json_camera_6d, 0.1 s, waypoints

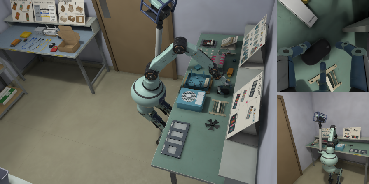R 734 -25 1992, 56 63 54, 25 49 -84, 76, tips 0 -46 147, 40 23 146, -40 23 146. Base. Camera 1569, -18 -68 -71
{"arm": {"position": [0.734, -0.025, 1.992], "rotation": [0.786, -0.607, -0.115, 0.254, 0.488, -0.835], "gripper": 0.076, "thumb": [0.000, -0.046, 0.147], "index": [0.040, 0.023, 0.146], "middle": [-0.040, 0.023, 0.146]}, "base": [0.000, 0.000, 0.000]}

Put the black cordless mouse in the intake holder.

{"arm": {"position": [0.741, -0.017, 2.000], "rotation": [0.780, -0.615, -0.116, 0.262, 0.490, -0.832], "gripper": 0.053, "thumb": [0.000, -0.034, 0.147], "index": [0.029, 0.017, 0.146], "middle": [-0.030, 0.017, 0.146]}, "base": [0.000, 0.000, 0.000]}
